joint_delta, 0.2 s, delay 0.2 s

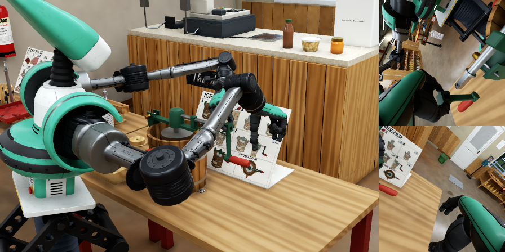R joints 82 76 -55 113 -102 72 -157, 522 -303 332, 4 2 -100, 98 21 5, 71, tips 14 4 124, 24 89 126, 6 90 126, -10 41 67, -21 39 59. L joints 94 10 -71 51 120 -96 -122, 547 -50 288, 18 -44 -88, 93 37 0, 10, tips 15 -30 124, 15 -65 125, 6 -45 62, -10 -43 56, -22 -42 51. Torso joints 228. Base. Camera -166 -1287 846, 39 85 -36, 90 -44 -4

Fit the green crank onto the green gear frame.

R498501499499500498499499t500499500i500501500m500500500r500500500l500500500 L497525485532516501486490t501481494i503519494m500500500r500500500l500500500 B500500500
